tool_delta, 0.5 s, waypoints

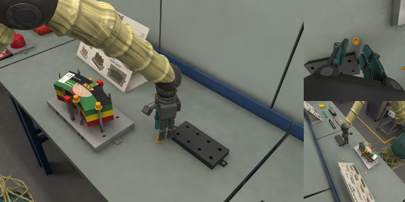R 47 725 681, -1 100 -1, -24 0 97, 43. Base. Camera 784, 0 65 76, 100 -1 0

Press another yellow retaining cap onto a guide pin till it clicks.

R500501534500499500501 B501500500
